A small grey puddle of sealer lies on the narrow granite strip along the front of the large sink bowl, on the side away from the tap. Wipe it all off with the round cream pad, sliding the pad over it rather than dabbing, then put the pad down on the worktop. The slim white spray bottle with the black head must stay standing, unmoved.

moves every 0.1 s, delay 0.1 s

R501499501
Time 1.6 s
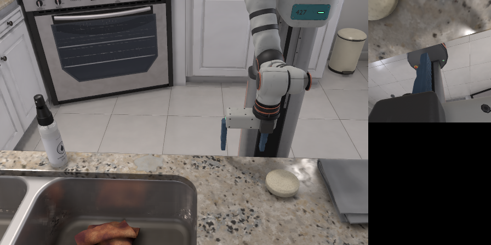C537 R548653422500600500400500505096e563618484

R502498500499499499500
R503497498497497498500
R505495496494494497500
R507492494490491495500
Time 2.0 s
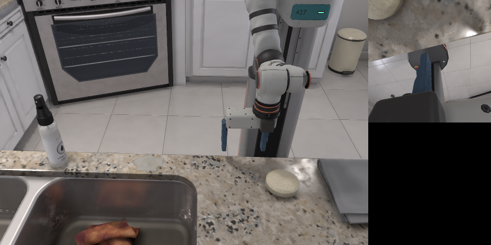C537 R549652420503600495400503499096e563619485

R509491493488489494500
R510491492488488494500
R511491491487489494500
R511491489486489494500
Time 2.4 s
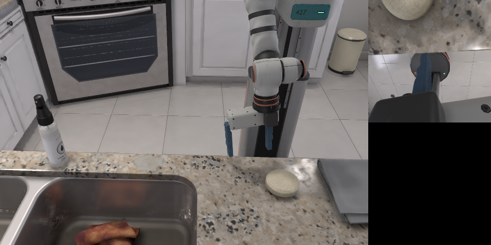C537 R553648416515597478402511481096e562621488

R512493489486490494500
R512494490486490495500
R512496490486491495500
R512497489485491495500
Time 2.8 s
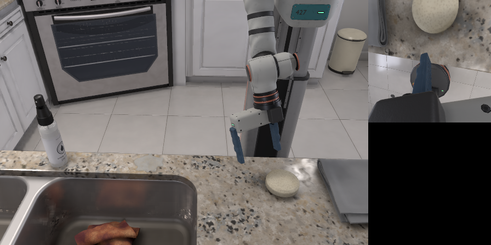C537 R557646411527589462408512463096e561623492

R512498489485492495500
R512499489485493496500
R511500489485493496500
R511501489485494496500
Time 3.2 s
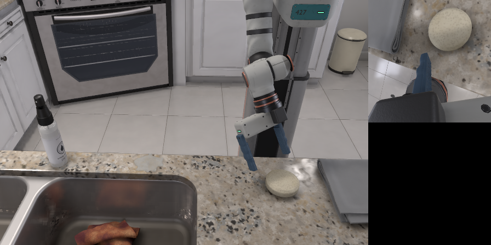C537 R562646406538576447414508450096e559626497

R509502490486495497500
R508503492487496498500
R506503495490497498500
R504501496494498498500
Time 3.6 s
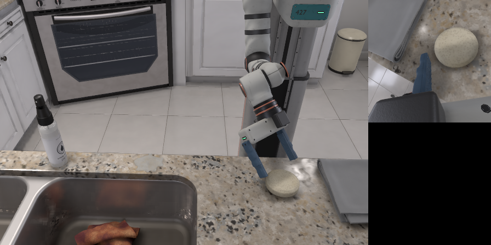C537 R565647402545564437418501443096e557627501

R502500498497499499500
hold
hold
hold
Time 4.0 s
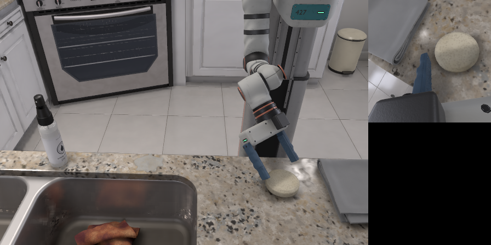C537 R566647402546562436419500442096e557627502

hold
R502500501
hold
R502499501
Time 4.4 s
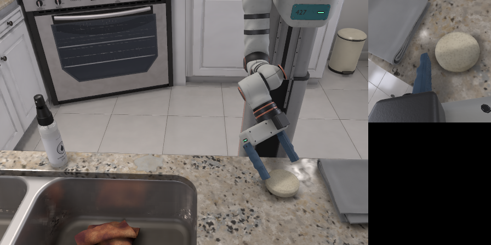C537 R566647402546562436419500442096e557627502

hold
hold
R501501500
R503504498
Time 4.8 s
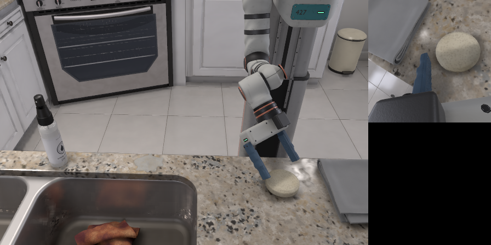C537 R566647402546562436419500442096e557627502

R505507495
R505510493
R505511493
R505512494
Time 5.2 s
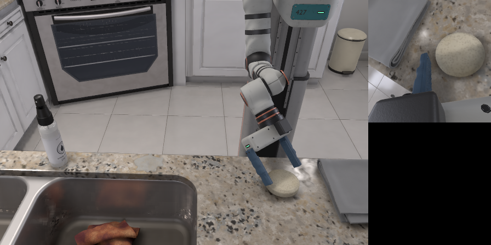C537 R568651399546562436419500442096e558626500

R504511496
R503509497
R502506498500501500470
hold
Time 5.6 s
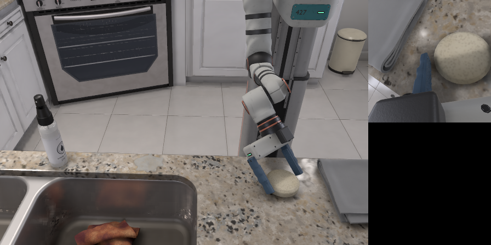C537 R569655397546562436418500442096e559626499

R500500500
R497499498
R494499496
R494500496
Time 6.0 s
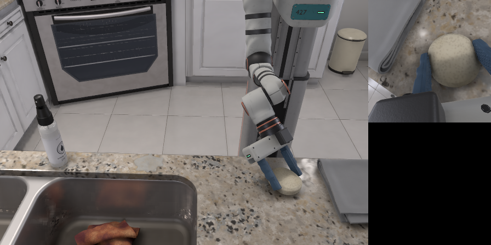C537 R567655396546562436418500442067e557626498

R496499497
R499495499
R500490501
R498484502499500500500
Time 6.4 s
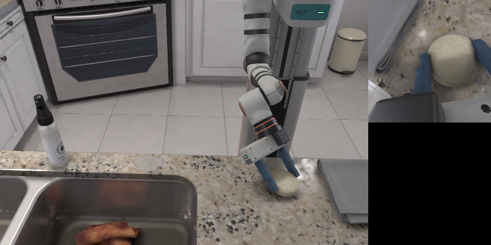C537 R566653395545562436418500443067e556626497

R496482503498499499500
R493483503498499499500
R492487503498500499500
R496493502
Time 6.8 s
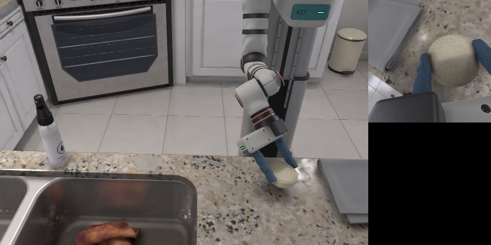C537 R563646396547559434418500442067e553626498

hold
hold
R497498501500502500500
R491497502499506500500
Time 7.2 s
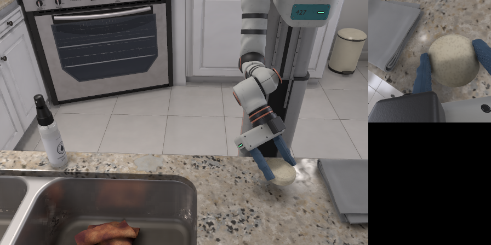C537 R562646396546559433418500443067e552626498

R484497504499510499500
R478497506499513499500
R473496506499516500500
R471497506499517500500
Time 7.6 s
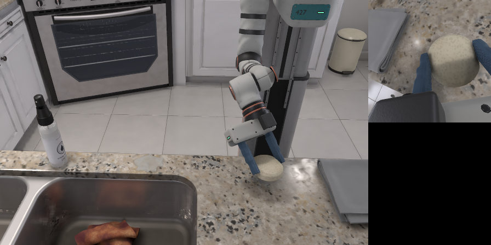C537 R552644398533557425408500460067e550628504

R470498506499517500500
R470498506500517500500
R470499506500518500500
R469500505500518500500
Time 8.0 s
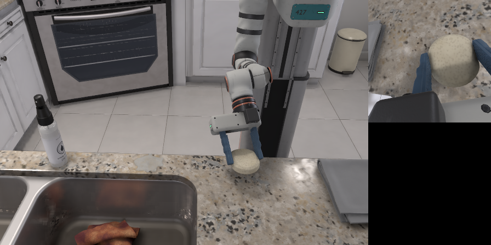C537 R538643401512557419401501486067e548629509

R469502506500518501500
R468503506500518501500
R468504506501517500500
R467506506501517500500
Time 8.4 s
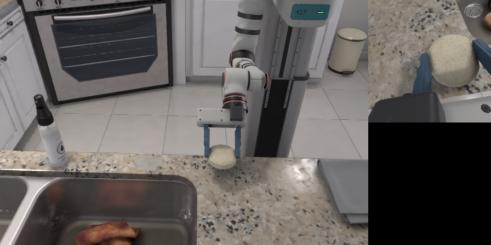C537 R524645404491557418401501512067e545629512

R467508506501518501500
R467509506502518501500
R469511505502516500500
R471513504502515499500
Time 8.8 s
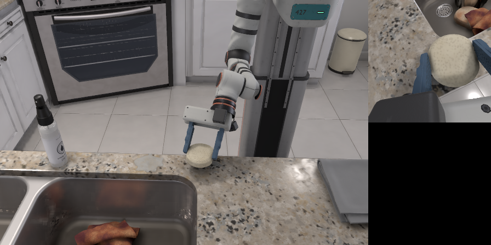C537 R510649406471559425407500536067e541628512

R475514503502513500500
R480514502502510500500
R487511502502507500500
R493507502501504500500
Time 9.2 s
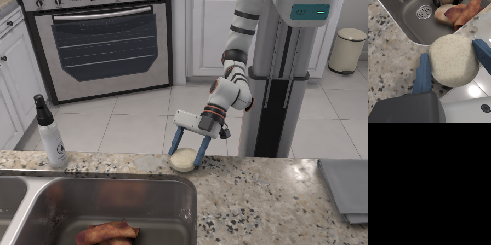C537 R500655407460561432414500550067e539627509

R498503501
hold
hold
R498500500500501500500
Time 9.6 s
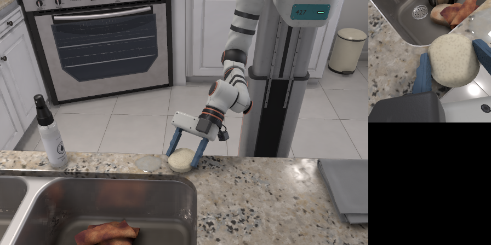C537 R500656407459561432414500551067e539627509

R494500500
R489500500500501500500
R485500501
R482499501500502500500
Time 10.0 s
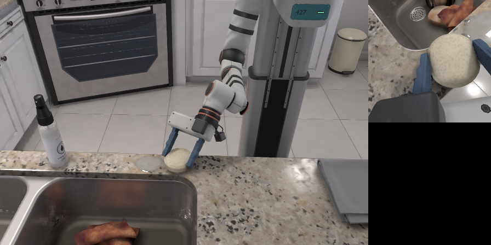C537 R495656407459561433415500553067e535626509

R480499501
R479500501500502500500
R479500501500502500500
R479499501501502500500
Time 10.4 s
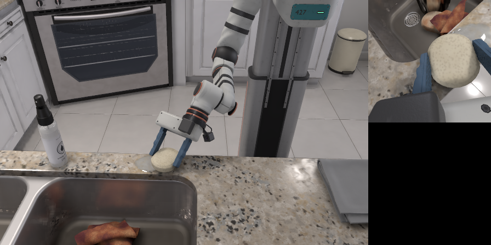C537 R485656407457561434417500555067e529624508

R479499501500503500500
R479500501
R480500501500502501500
R479499501501502501500
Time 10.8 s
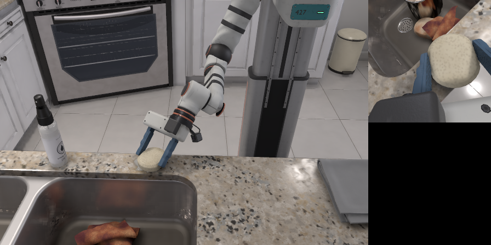C537 R476656408455561435418500558067e524621506

R479499501500502500500
R480499501500502500500
R480499501500502500500
R481500500500502500500
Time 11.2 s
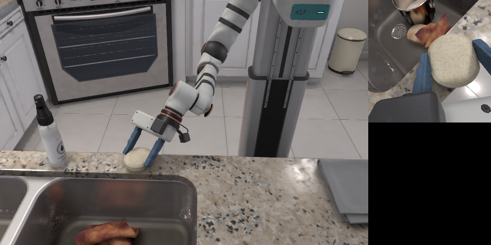C537 R466656408453562437420500560067e520619504

R483499500500502500500
R488499500
R494500499500501501500
R502499499
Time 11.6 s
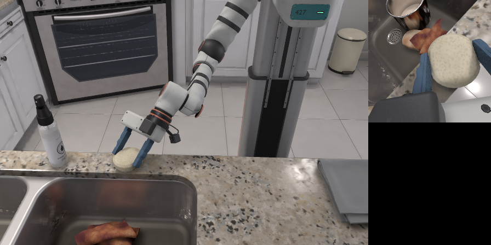C537 R460656407452561438421500561067e519617501

R510499499500500500500
R517500498500499500500
R523500498500498500500
R527499499500497500500
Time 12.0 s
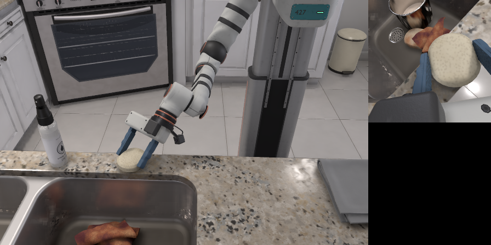C537 R466656407452561437420500560067e521619502

R529499499500497500500
R528500500500498500500
R528500500500498500500
R528500499500497499500
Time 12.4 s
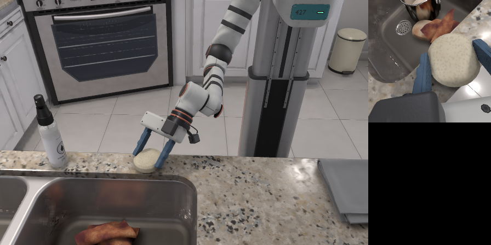C537 R479655406454561436418499558067e527622505

R528500499500497499500
R528500499500497500500
R528500499500497500500
R527500500499497500500
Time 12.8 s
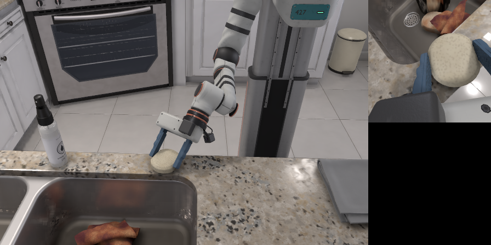C537 R491656406457562434416500554067e534625506

R525500500
R519500500500498500500
R513500499
hold
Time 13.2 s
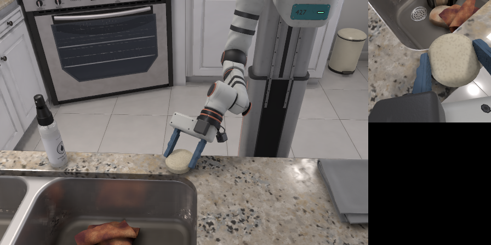C537 R499656406459561433415499552067e539627507

R502499500
hold
hold
R508493499499497500500
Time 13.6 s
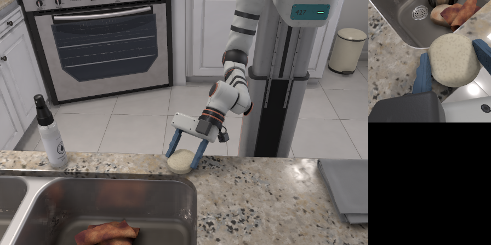C537 R499655406459562433415500552067e539627507

R516485496498494501500
R526482491497490501500
R534483484497486501500
R538487479498484501500
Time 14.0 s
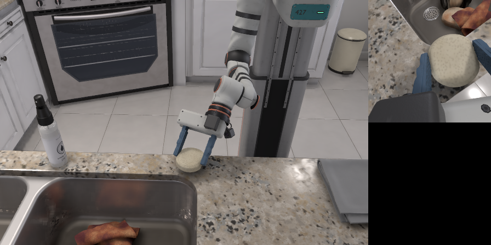C537 R510649402468558425408500539067e544628506

R539493477499483500500
R538501476500484500500
R535506476501485500500
R531511478502486499500
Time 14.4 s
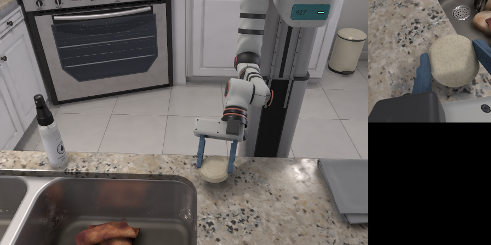C537 R526648391487558420401499516067e550626499

R526516483503489499500
R517515489502493500500
R510512495502496500500
R505507499501498500500
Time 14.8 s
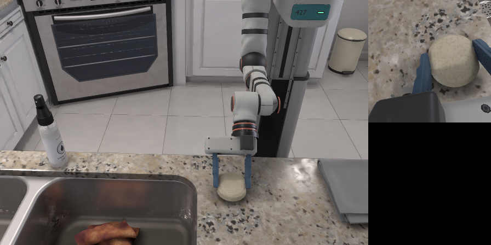C537 R533655385497562421400500503067e552624493

hold
hold
hold
R502500501500500500529
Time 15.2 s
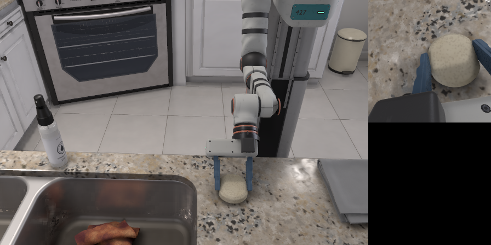C537 R534655385498561421400500503067e553624493

R504500501
R507499500
R508499500
R508499500
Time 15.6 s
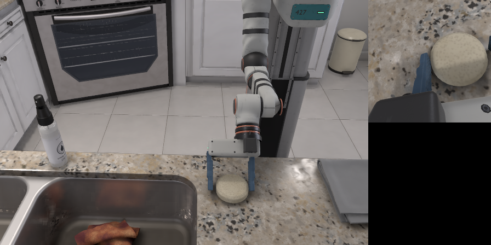C537 R536655385498561421400500503096e554624493

R506499501
R503492501
R501483502
R501473504
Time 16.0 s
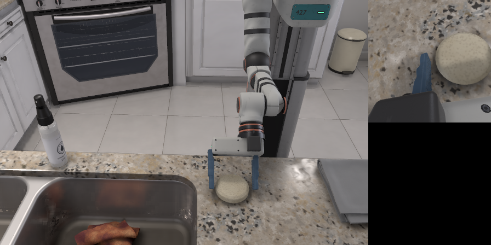C537 R537652385498562421400500503096e555624493

R502466507499500500500
R502463512498500500500
R502465516497500500500
R501472517497499500500
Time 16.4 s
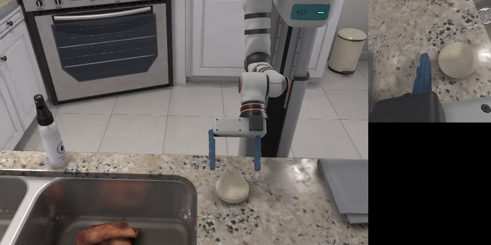C537 R538637390497559420400500504096e557625496

R501480515498499500500
R501489508498500500500
R502497502499500500500
hold
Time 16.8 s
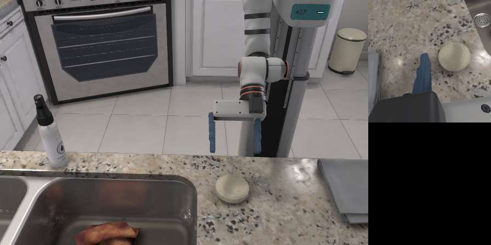C537 R538631394497557418400500503096e557626498

hold
hold
hold
hold
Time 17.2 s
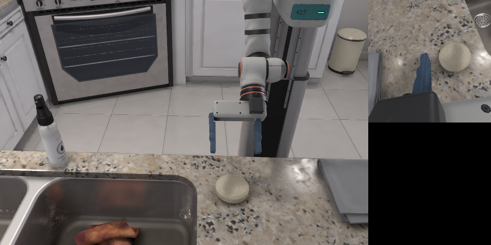C537 R538632394498557418400500503096e557626498

hold
hold
hold
hold
